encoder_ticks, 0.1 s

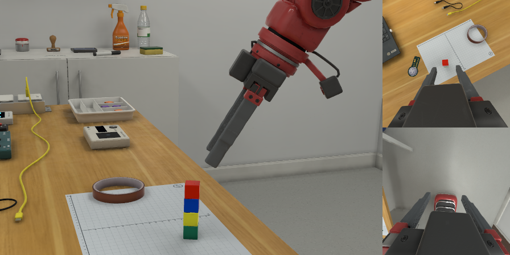R joints -20 34 0 1 0 -35 20, 692 43 371, 0 0 -100, 0 -100 0, 80. L joints 86 5 28 23 65 -25 -17, 28 677 126, 19 46 -87, 93 -38 0, 49. Torso joints 771. Camera -611 932 327, 92 -32 -24, -32 -95 2
1820,2439,2048,2056,2048,1647,2276,80,3031,2102,2364,2309,2783,1759,1852,49,771

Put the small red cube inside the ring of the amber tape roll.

1820,2438,2048,2058,2048,1646,2276,80,2992,2105,2353,2289,2760,1770,1819,49,771
